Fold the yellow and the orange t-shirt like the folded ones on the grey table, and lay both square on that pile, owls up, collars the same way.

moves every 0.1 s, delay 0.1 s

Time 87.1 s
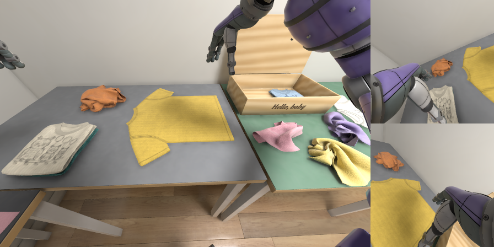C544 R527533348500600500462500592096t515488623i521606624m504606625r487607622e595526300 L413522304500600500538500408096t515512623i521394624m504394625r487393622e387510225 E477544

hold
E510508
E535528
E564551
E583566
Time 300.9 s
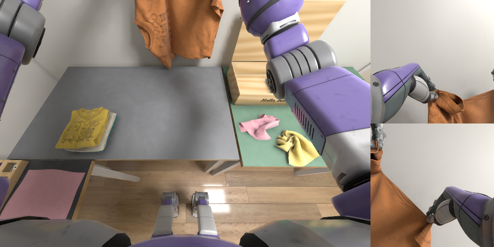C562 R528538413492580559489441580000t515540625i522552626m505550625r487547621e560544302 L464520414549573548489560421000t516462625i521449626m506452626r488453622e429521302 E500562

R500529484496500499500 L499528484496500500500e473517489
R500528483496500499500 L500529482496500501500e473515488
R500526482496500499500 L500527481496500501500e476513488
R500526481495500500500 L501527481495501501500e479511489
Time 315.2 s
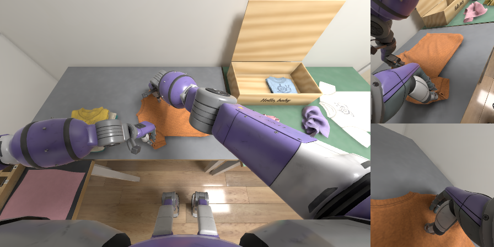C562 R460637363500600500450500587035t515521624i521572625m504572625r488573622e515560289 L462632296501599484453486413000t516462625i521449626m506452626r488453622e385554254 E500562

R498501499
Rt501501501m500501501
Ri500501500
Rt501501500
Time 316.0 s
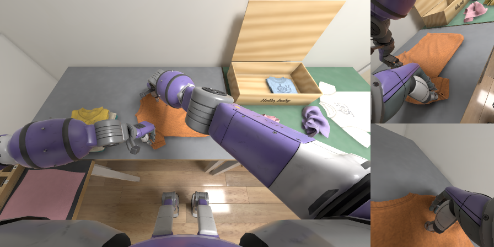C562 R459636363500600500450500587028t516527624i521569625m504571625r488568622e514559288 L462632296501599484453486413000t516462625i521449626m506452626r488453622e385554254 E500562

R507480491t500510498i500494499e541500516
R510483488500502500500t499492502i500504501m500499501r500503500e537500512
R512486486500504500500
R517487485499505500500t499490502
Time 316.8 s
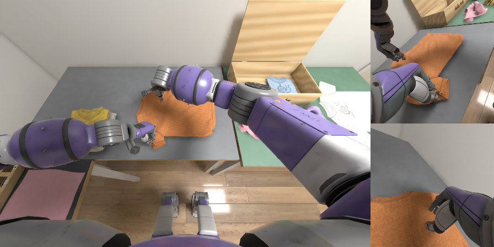C562 R467625355500600500455500589027t515526624i521568626m504568626r488569622e542562296 L462632296501599484453486413000t516462625i521449626m506452626r488453622e385554254 E500562

hold
R506498496500501500500t500498500i500501500m500502500r500501500
R511495493500502500500t500497500i500503500m500503500r500503500
R516494490500503500500
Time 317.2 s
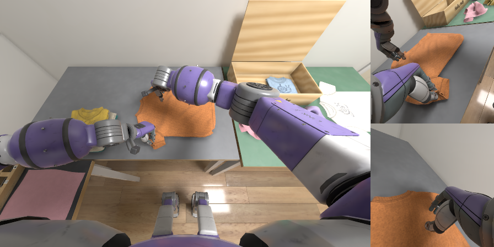C562 R468624354500600500456500590029t515525624i521569626m504569626r487569622e543562296 L462632296501599484453486413000t516462625i521449626m506452626r488453622e385554253 E500562

R517494488500503500500
R520494486500504500500
R522494485499504500500
R525494483499505500500
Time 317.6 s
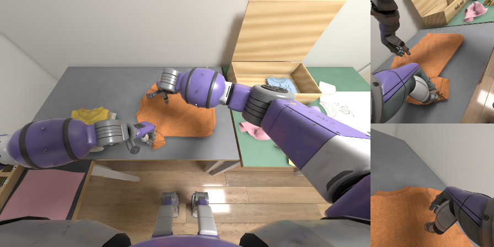C562 R476621349500600501461499592033t515523624i521571626m504571626r487572622e553564295 L462632296501599484453486413000t516462625i521449626m506452626r488453622e385554253 E500562

R526494482500505500500
R527495481500505500500e529500494
R527495480499505500500
R528496479499506500500
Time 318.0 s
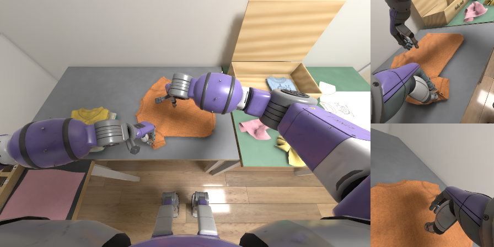C562 R486619341500600501467499595033t515523624i521571626m504571626r487572622e565565292 L462632296501599484453486413000t516462625i521449626m506452626r488453622e385554254 E500562

R530498477499506500500
R530499476500506499500
R531500475500506499500
R531502473500506500500e529501483
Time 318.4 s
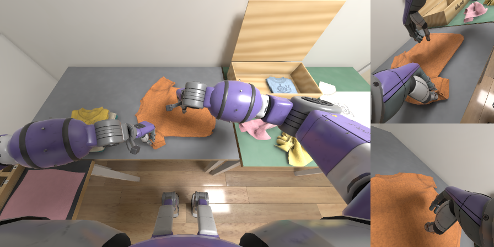C562 R499618332500600501476499597033t515523624i521571626m504571626r487572622e577566287 L462632296501599484453486413000t516462625i521449626m506452626r488453622e385554254 E500562

R533503471500506500500e531500481
R534505470501506500500e530501478
R533506470501507500500e528501476
R530507472501507500500e525500477
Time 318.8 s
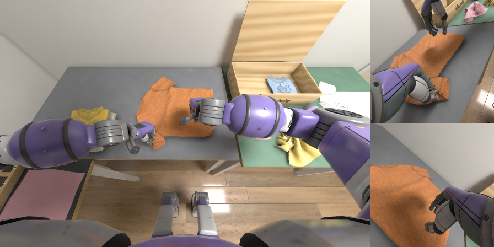C562 R512619320500600502485498599033t515523624i521571626m504571626r487572622e589567279 L462632296501599484453486413000t516462625i521449626m506452626r488453622e385554253 E500562

R527508474500506500500
R523510479500505500500
R518510485501505500500
R513512489501504500500
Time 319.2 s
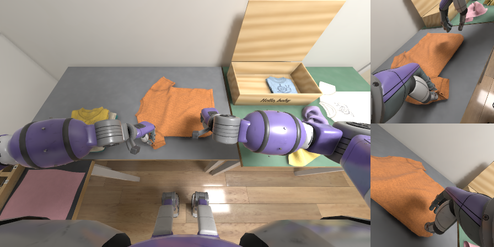C562 R523623310499600503493497600033t515523624i521571626m504571626r487572622e599567270 L462632296501599484453486413000t516462625i521449626m506452626r488453622e385554254 E500562

R509514492500503499500
R506519495
R504522498
R503523498
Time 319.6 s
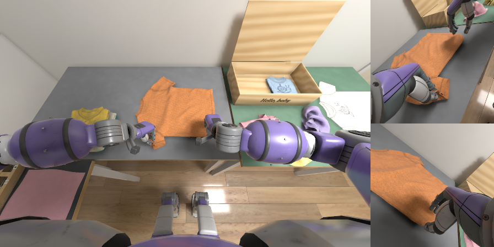C562 R527629307500600504497497600033t515523624i521571626m504571626r487572622e601569265 L462632296501599484453486413000t516462625i521449626m506452626r488453622e385554254 E500562

R502519499
R501513500
R500509500
R500506500e499500502
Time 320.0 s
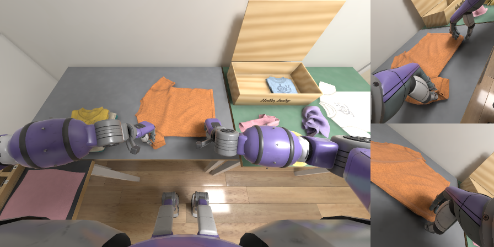C562 R527636307500600504497496600033t515523624i521571626m504571626r487572622e600571263 L462632296501599484453486413000t516462625i521449626m506452626r488453622e385554254 E500562

R500505500
R500504500
Rm501501500
Rm501502500
hold
Rt501499500i501501500m500502501
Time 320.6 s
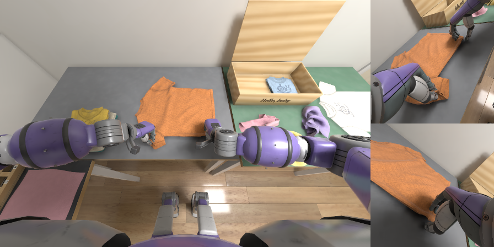C562 R527637307500600504497496600033t514523624i521571625m504571624r487572622e600571264 L462632296501599484453486413000t516462625i521449626m506452626r488453622e385554254 E500562

Rt501503500i500498500m500500501r500497500
R500503500t501505500i500496500m500497501r500495500
R500503501i500496500m500497501r500495500
R500503501t500505500i500495500m500496501r500495500
R500503501t500504500i500495500m500496500r500495500
R500503501t500504500i500495500m500496500r500495500
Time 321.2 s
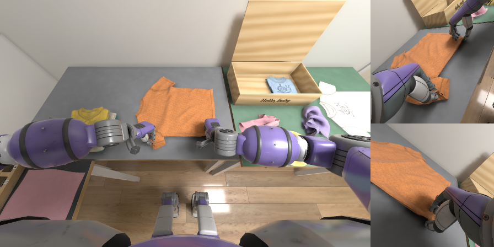C562 R527637308500600504497496600024t515528624i521567625m504567625r487566622e600571264 L462632296501599484453486413000t516462625i521449626m506452626r488453622e385554254 E500562

R501503501t500504500i500495500m500496501r500494500
R501503501t500504500i500495500m500497501r500494500
R501503501t500504500i500494500m500496501r500494500
R501504501t500504500i500494500m500496500r500494500
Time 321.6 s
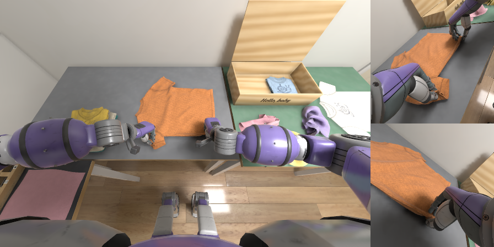C562 R527637309500600504496496600014t515533624i521562626m504562625r487559622e600571264 L462632296501599484453486413000t516462625i521449626m506452626r488453622e385554254 E500562

R501504501t500504500i500494500m500495500r500494500
Rt499505500i500493499m500496500r500494500
R500504500t499505500i500493499m500496500r500494499
R500504500t499506500i500493499m500496501
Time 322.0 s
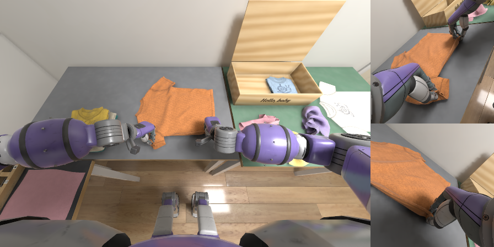C562 R527637310500600505496495600004t516537625i521555626m504556625r487551622e600571265 L462632296501599484453486413000t516462625i521449626m506452626r488453622e385554254 E500562

R501504501t500508499i500498499m500496500
Rt500503499m500495500r500499500
Rm500495500
Rm500495500
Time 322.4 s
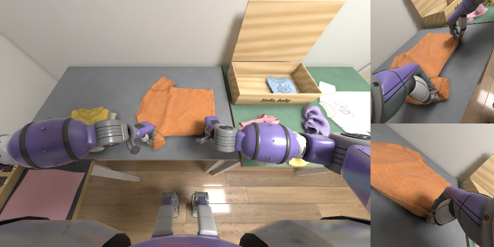C562 R527637310500600504496496600001t515537626i521554626m504552625r487547621e599571265 L462632296501599484453486413000t516462625i521449626m506452626r488453622e385554254 E500562

Rt500511497i500496499m500499499
Rt502524491i499489496m500497497
Rt504535484i498483492m501493495
Rt504537482i498481491
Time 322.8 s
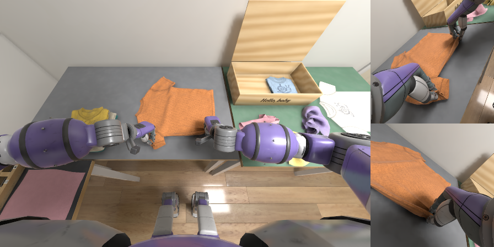C562 R527637310500600504496496600000t515538625i522553626m504551625r487547621e599571265 L462632296501599484453486413000t516462625i521449626m506452626r488453622e385554254 E500562

Rt504535483i496483492
R500503499m500491496
Ri497482491
hold
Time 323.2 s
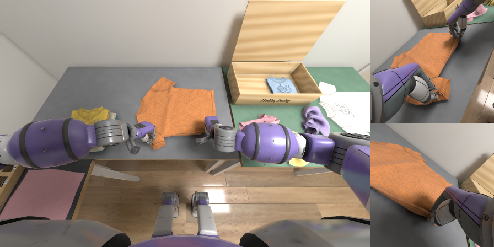C562 R527637310500600504496496600000t514541625i518555626m505551624r487547621e599571265 L462632296501599484453486413000t516462625i521449626m506452626r488453622e385554254 E500562

hold
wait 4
L500499500
R500501499498500500500 L500495501499498501500
R500499500 L500491502499496501500
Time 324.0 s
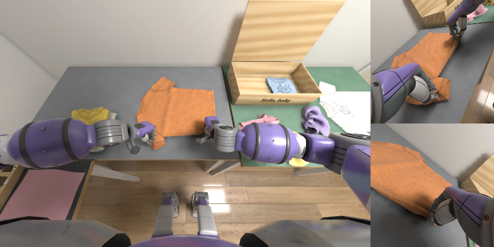C562 R527637310500600504497496600000t516541625i522554626m505551625r487547621e599571265 L462632296501599484453486413000t516462625i521449626m506452626r488453622e385554254 E500562

R500497501497500500500 L500487503499495501500
R500494502497499500500 L500485505499494501500
R500492503497499500500 L501484508499494502500
R501492503496500500500 L501484511498494502500
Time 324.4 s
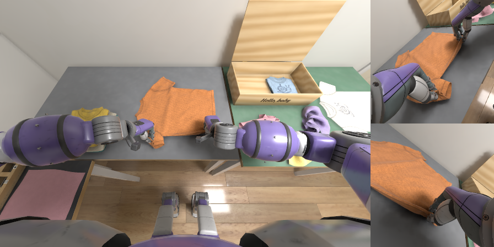C562 R527635311500600500496500600000t516542625i522555626m505551625r487547621e600569266 L462626297501598482461484409000t516462625i521449626m506452626r488453622e385553255 E500562

R501493504496500500500 L501484514498493502500
R501493506496500500500 L501484518498492501500
R501492507496500500500 L502484522498492501500
R501493508495500500500 L502485527498492502500
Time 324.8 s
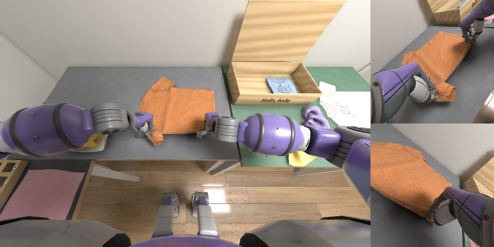C562 R527633312500600495496505600000t516542625i522555626m505551625r487547621e600568268 L462620302501598480469481407000t516462625i521449626m506452626r488453622e386553258 E500562

R501494509495499499500 L502487530498491502500
R500494510495499499500 L502490533498491502500
R500495510496499500500 L502493535498491502500e515500523
R501496510495500500500 L503496537498491502500e517500524
